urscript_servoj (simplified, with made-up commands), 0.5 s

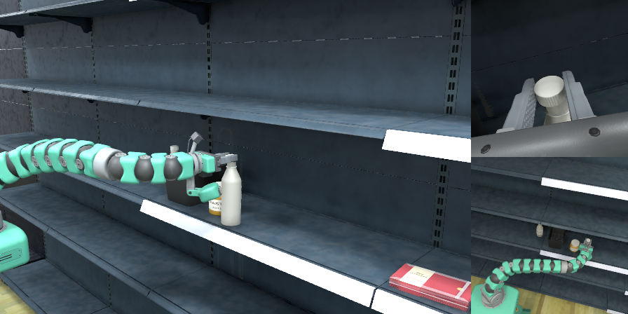R joints 37 23 25 4 -103 -23 -95, 511 -732 223, 96 -27 1, -27 -96 2, 32. Torso joints 448. Camera -603 -1616 541, 77 60 -22, 61 -79 0
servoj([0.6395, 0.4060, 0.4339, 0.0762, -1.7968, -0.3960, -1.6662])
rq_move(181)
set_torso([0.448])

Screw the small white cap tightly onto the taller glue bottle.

rq_move(204)
